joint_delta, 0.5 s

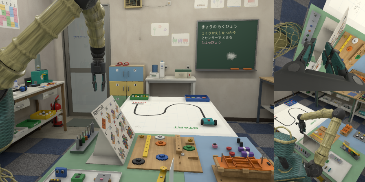R joints 142 31 43 116 -53 -63 6, 636 -114 1078, 0 1 -100, 78 -63 -1, 30. Torso joints 613. Base. Camera -64 -1298 1309, 63 76 -18, 77 -64 -1

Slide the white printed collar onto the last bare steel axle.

R484600468422453424277500 B500500500
